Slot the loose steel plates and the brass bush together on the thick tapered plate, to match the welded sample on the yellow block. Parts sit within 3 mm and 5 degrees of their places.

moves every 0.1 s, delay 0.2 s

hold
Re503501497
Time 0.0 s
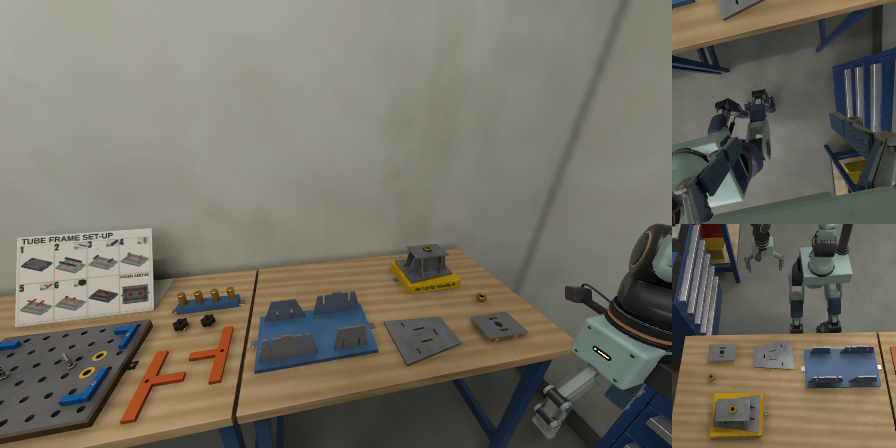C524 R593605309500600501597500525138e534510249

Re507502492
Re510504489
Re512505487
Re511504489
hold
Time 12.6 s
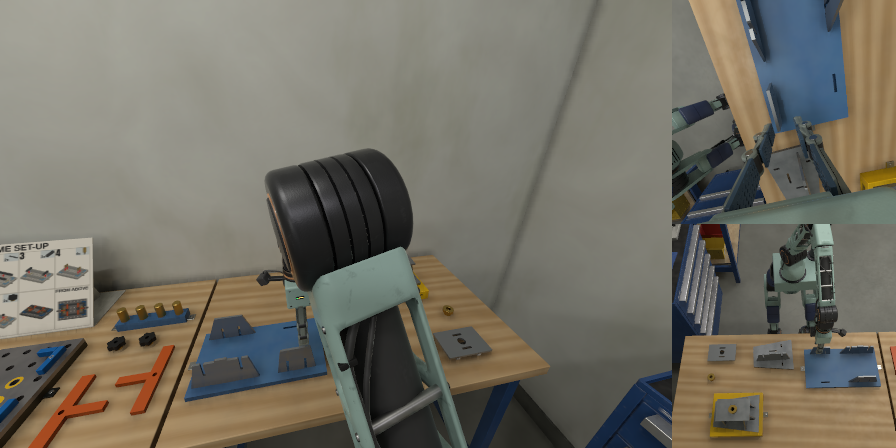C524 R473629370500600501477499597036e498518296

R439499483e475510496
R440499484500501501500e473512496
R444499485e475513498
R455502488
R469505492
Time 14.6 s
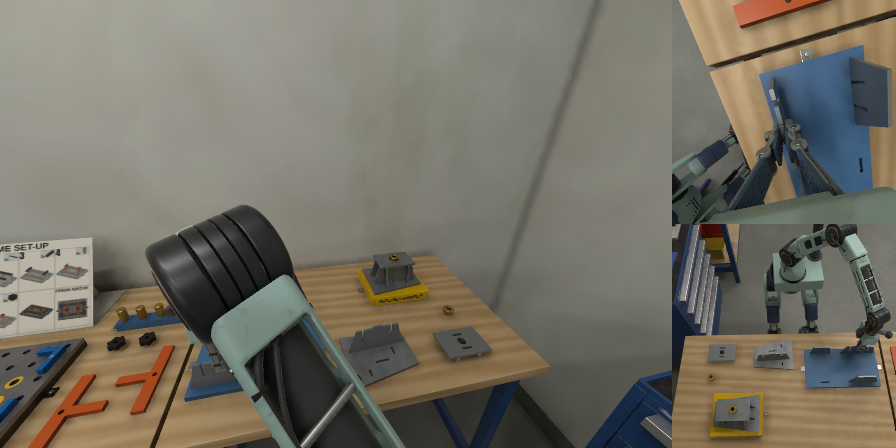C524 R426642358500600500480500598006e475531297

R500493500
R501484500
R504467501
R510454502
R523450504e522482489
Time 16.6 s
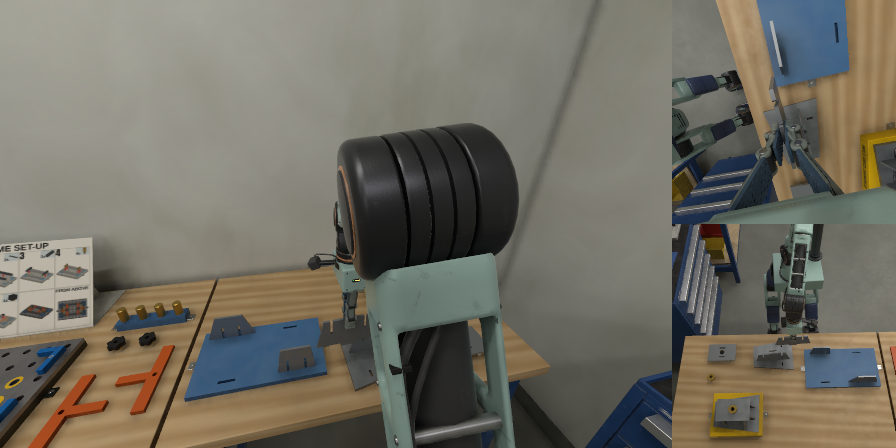C524 R510620371500600498476502597005e511513293

R533530505
R521523503
R509512501
hold
hold
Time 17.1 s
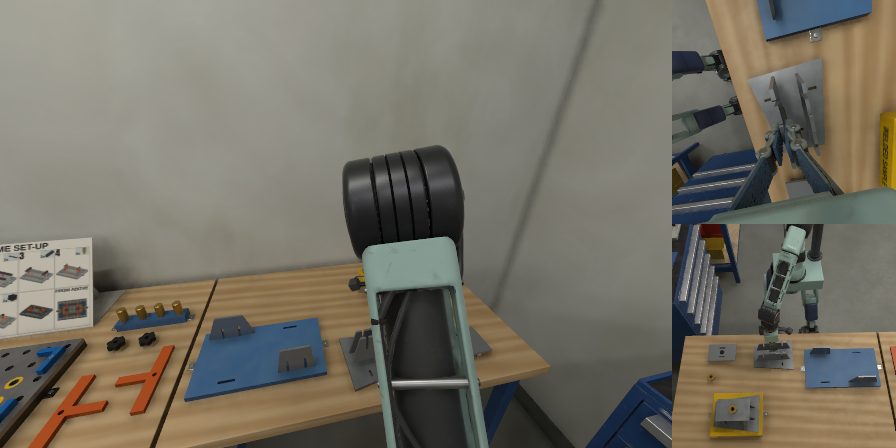C524 R531638374501600497475503597005e513519305

hold
hold
R500500500
R500502499
R500503499
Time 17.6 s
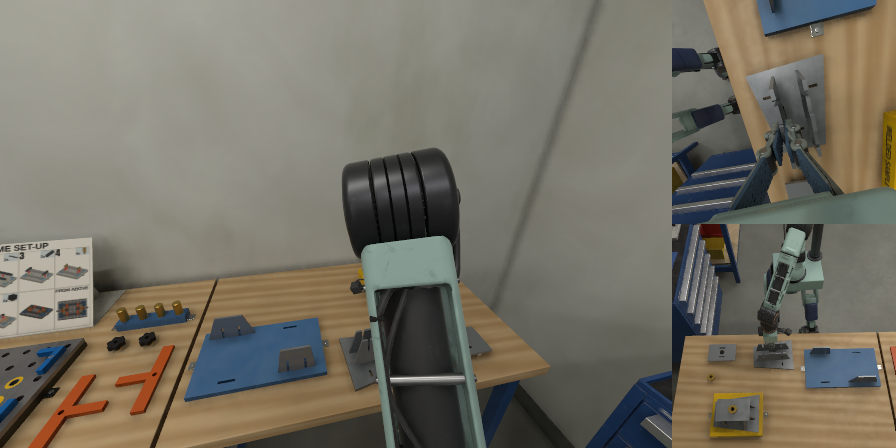C524 R532639374501600498475503597005e513519306

R500502500
R500501500
R500500501
R499499502
R499500502
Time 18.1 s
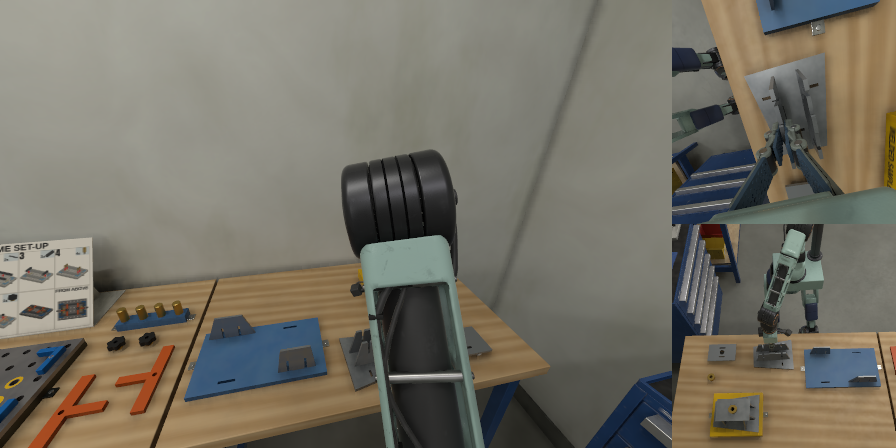C524 R532641374501600498475503597005e513519307

R499499501
R500498501501500501500
R500499500502500501500
R500500498503500501500
R501501497503500500500
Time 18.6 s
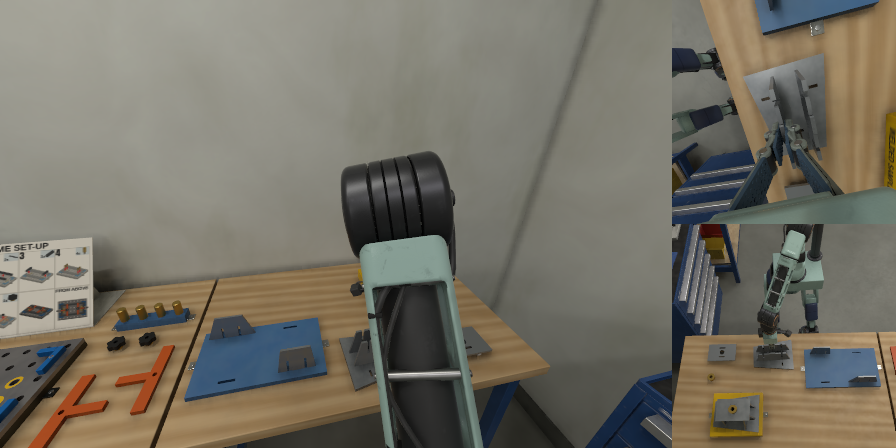C524 R532641375501600497475503597005e513520308

R501502498
R500503499
R500502500499500500500
hold
hold
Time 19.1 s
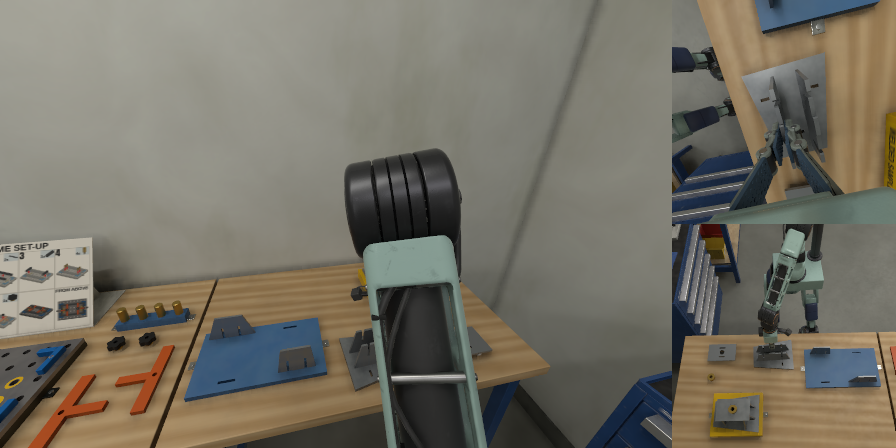C524 R532643374501600500475500597005e513519306

R501499499500500500518
R501500499
hold
R499499500
R499492500
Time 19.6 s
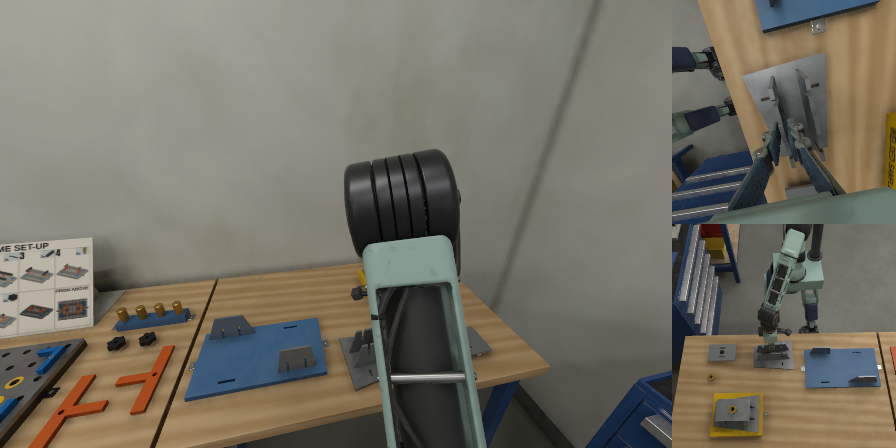C524 R532643374501600500475500597020e513519307

R499483500500500500512
R491474502
R480471504
R462480507e488498491
R447493510e480503499
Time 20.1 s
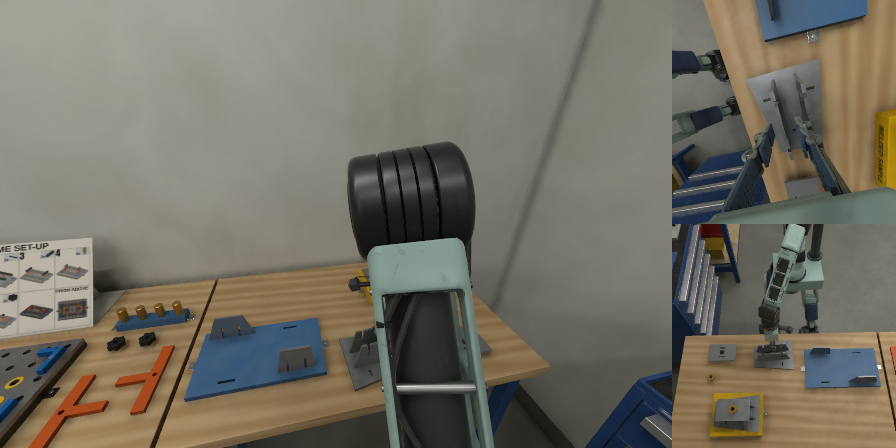C524 R529634374501600500475500597036e514517303

R441500511500501500500e478506504
R439500511
R439499510500501501500
R440500511
R440500511
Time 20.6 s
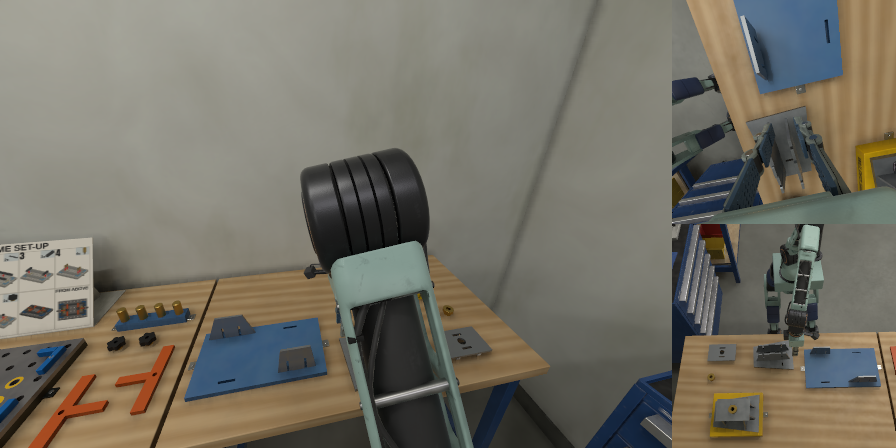C524 R500630379501600500476500597036e504519302

R440499511500501500500
R441499511e473517509
R439500511e471520510
R440500511500501501500e473521510
R440499511e474524512
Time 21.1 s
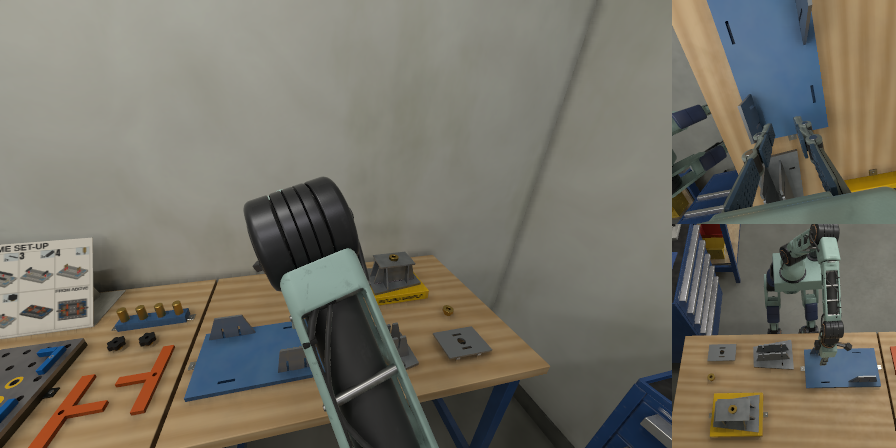C524 R467630385501600500478501597036e491526307

R440500511501501501500e474528513
R440500511e475532514
R442500511e476537517
R444500511e477542520
R455503508500501501500e483540518
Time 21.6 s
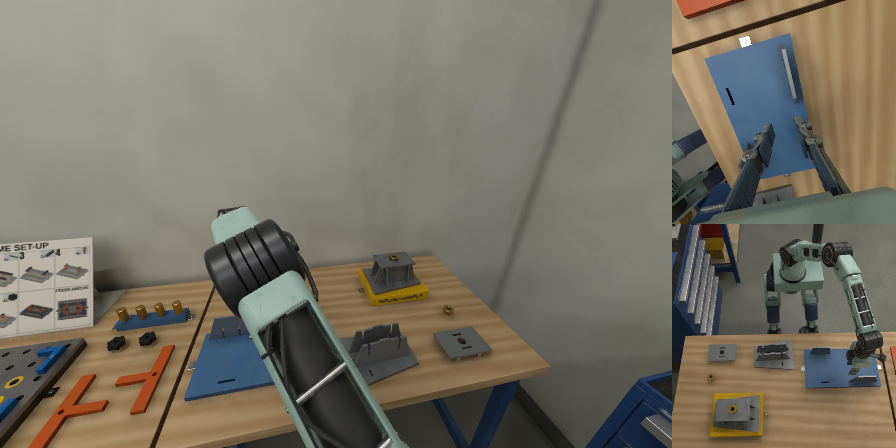C524 R434629391501600500479501598036e475541314

R471506506
R487504504
R496501502
hold
hold
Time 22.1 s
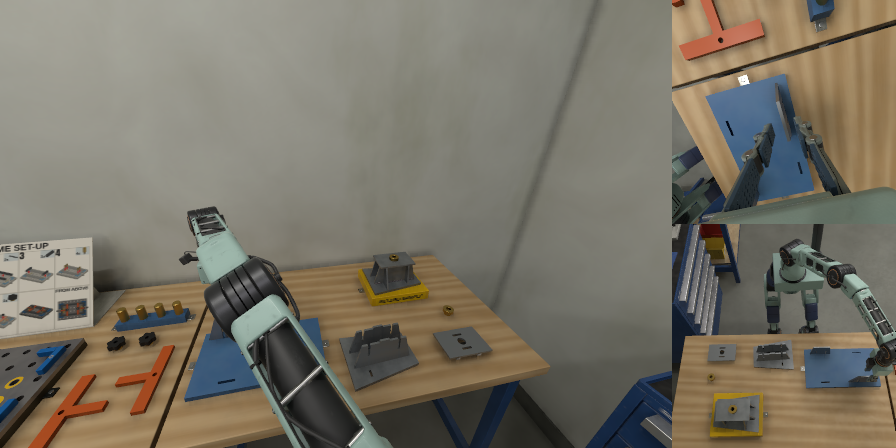C524 R416631394501600499480501598036e467561323

R500511500
R500522500501500500500
R499525500
R499521500501500501464
R500513500
